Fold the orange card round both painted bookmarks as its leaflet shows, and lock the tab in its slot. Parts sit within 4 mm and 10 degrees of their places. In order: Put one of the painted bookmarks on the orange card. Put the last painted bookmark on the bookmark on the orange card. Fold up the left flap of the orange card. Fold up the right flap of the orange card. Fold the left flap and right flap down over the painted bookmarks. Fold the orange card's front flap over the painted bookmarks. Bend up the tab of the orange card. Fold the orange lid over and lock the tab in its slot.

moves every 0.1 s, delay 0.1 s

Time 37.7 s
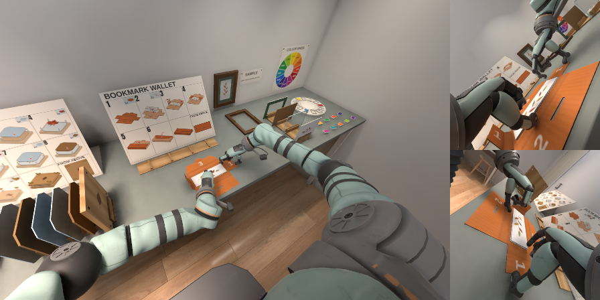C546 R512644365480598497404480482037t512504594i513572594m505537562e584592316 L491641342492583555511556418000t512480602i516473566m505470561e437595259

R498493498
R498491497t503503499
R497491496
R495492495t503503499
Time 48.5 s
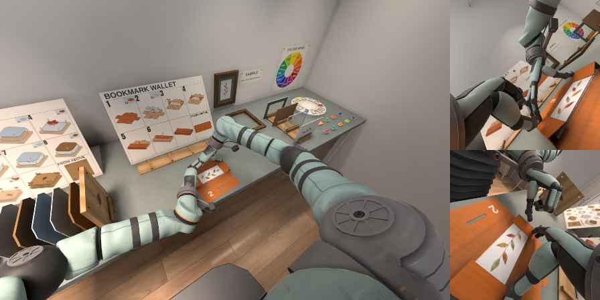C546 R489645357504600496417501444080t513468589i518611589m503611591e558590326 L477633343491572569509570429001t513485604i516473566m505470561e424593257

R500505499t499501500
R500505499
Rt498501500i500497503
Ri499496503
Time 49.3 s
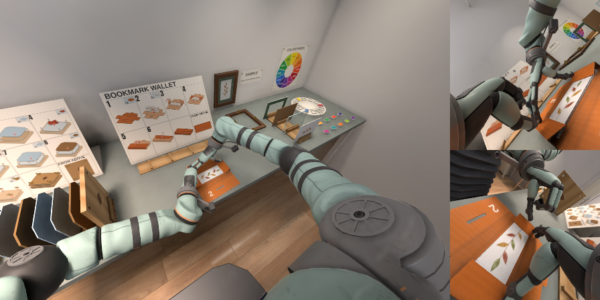C546 R489645357504600497417502444080t513468588i518613588m503611591e557590327 L477633343491572569509570429001t513485604i516473566m505470561e424593257

Ri499493505 L510494490500504500500
R501504499i499491506 L520495487500509500500e499495502
L531497487500512500500e504494506
Rt499501502i499490507 L539499488500513500500e511495508
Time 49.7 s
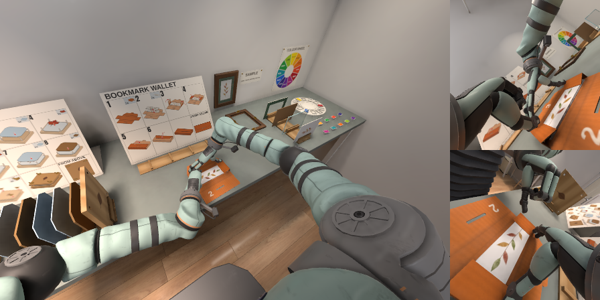C546 R489645358505600497417503444080t512469588i518612588m503611591e558590327 L486631338499572570501570428001t513485604i516473566m505470561e424592258

L542500486500509500500e518503505
Ri499490507 L540502482500504500500e523511500
L534509484e525514497
L526514489e524516494
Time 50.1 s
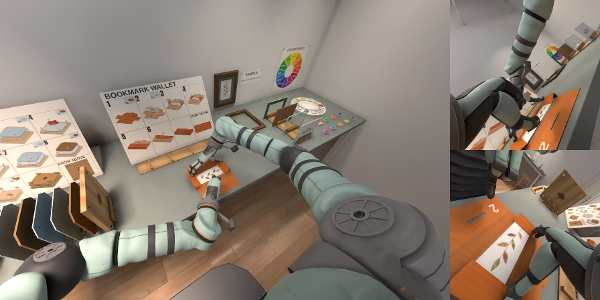C546 R489645358505600497417502444080t512469589i517610589m503611591e557590327 L503633332505572570495570428001t513485604i516473566m505470561e434596258

Rt499501501 L515515494e516516492
L505513497e508512492
R500505499500500499500 L500509499e504508494
Rt500501501 L499504500e502506495
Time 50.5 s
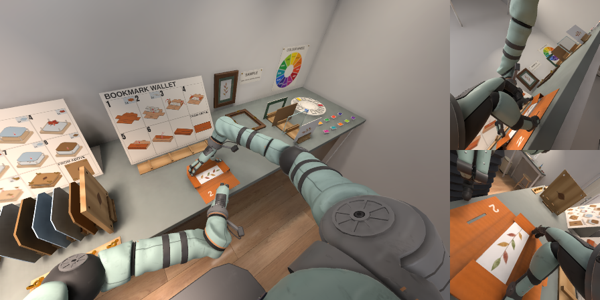C546 R489645358505600497417503444080t513469589i518610590m503611591e557590327 L507639330505572570495570428001t513485604i516473566m505470561e438601255

Le501504497
L500500500
hold
hold
L497492499e495503497
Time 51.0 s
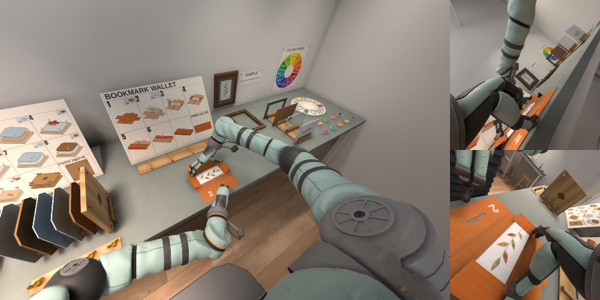C546 R489645358505600497417503444080t513469589i518610590m503611591e557590327 L507640330505572569495570428000t513484604i516473566m505470561e439602254

L491486497t501501500e488505493
L476487496
L460491497
R500504499499500501500 L452494501
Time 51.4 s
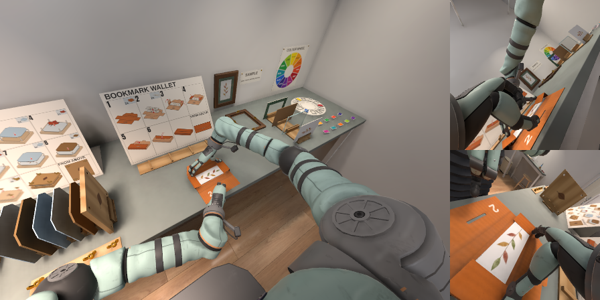C546 R488645358505600497417503444080t513469589i518610590m503611591e557590327 L500636329505572569495569428001t513485604i516473566m505470561e428603251

R501502499498500503500 L451498505e461486495
R501501499498500503500 L454501512e469484498
R501501499497500503500i500498501 L460504517e478486500
R501500498497500504500 L472504519e490489503
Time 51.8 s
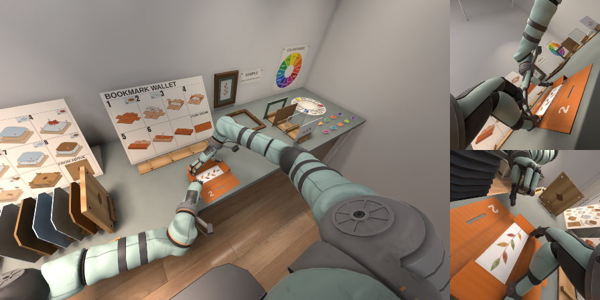C546 R489645358503600495417500444080t513469589i517603594m503611591e558591326 L480635333505572569495570428001t513485604i516473566m505470561e415596249

R501500498498499504500i501502499 L485504518e500493506
Ri501504498 L497502513
R501502498i501506496 L504500507
L505498504
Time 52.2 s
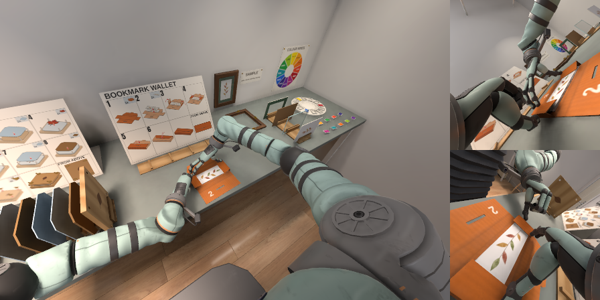C546 R489644357500600494418497443080t513469589i518606593m503611591e558591326 L474637339505572569495570428001t513485604i516473566m505470561e416595251

L506498503
L505498503
L504498503
L504498502
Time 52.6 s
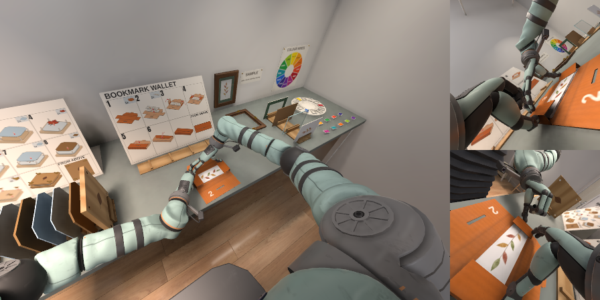C546 R489644357500600494418497443080t513469589i518610590m503611591e558591326 L477637341505572569495570428001t513485604i516473566m505470561e418595252

L503499501
L502499500t501500500
hold
hold
